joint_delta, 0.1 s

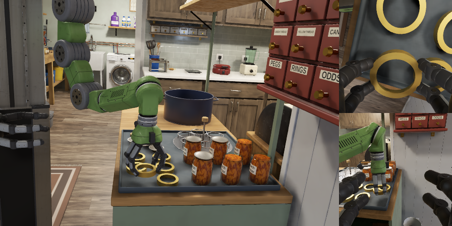R joints 5 -52 83 46 122 -93 14, 434 39 232, 31 95 0, 95 -31 1, 81, tips 18 -49 147, 18 48 147, -18 48 147, -18 -48 147. L joints 18 -3 26 87 125 141 10, 450 342 63, 0 0 -100, 12 99 0, 56, tips 19 36 146, 18 -36 146, -18 -36 146, -18 37 146. Torso joints 812. Base. Camera 1179 -80 485, -79 55 -27, 55 83 7

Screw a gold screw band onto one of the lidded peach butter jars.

R500500500500500500500499t500500500i500500500m500500500r500500500 L529548507477443566657485t499473492i500538487m500539486r500462487 B500500500
